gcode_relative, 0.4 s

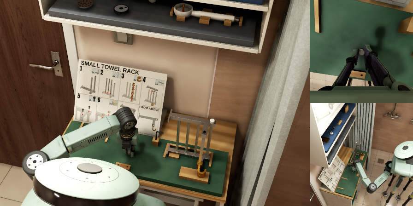R 680 68 50, 17 3 -99, 15 -99 0, 16. Base. Camera -354 -265 1375, 71 15 -69, 22 -97 1

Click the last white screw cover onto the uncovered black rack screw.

G91 G1 X-12.2 Y-44.9 Z77.3 A-1.1 B0.0 C-1.8 S9.2
